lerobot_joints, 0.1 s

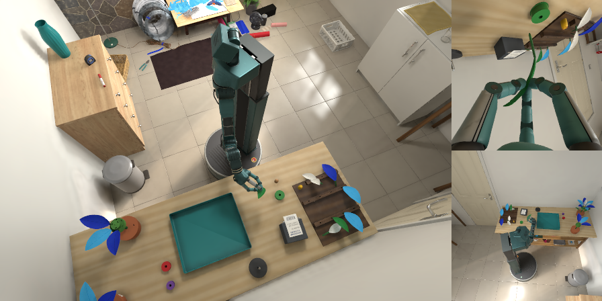R joints -57 31 119 10 -106 -75, 260 504 198, -32 86 -38, -75 1 66, 3, tips 0 -10 152, 8 5 152, -9 5 151. Torso joints 556. Base. Camera 609 655 1478, -25 -32 -92, -77 64 -1
{"j1.pos": -56.5, "j2.pos": 30.7, "j3.pos": 119.1, "j4.pos": 9.8, "j5.pos": -106.4, "j6.pos": -75.3, "grip.pos": 2, "thumb_x.pos": 0.0, "thumb_y.pos": -10.2, "thumb_z.pos": 151.8, "index_x.pos": 7.9, "index_y.pos": 4.6, "index_z.pos": 152.0, "middle_x.pos": -9.1, "middle_y.pos": 5.3, "middle_z.pos": 151.1, "t1.pos": 555.5, "forward.pos": 0.0, "left.pos": 0.0, "turn_left.pos": 0.0}

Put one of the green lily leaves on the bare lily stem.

{"j1.pos": -56.4, "j2.pos": 30.7, "j3.pos": 118.9, "j4.pos": 10.0, "j5.pos": -106.2, "j6.pos": -75.3, "grip.pos": 0, "thumb_x.pos": 0.0, "thumb_y.pos": 0.7, "thumb_z.pos": 145.9, "index_x.pos": 3.7, "index_y.pos": -3.6, "index_z.pos": 147.9, "middle_x.pos": -6.6, "middle_y.pos": -1.7, "middle_z.pos": 148.0, "t1.pos": 555.5, "forward.pos": 3.4, "left.pos": 0.0, "turn_left.pos": -0.2}
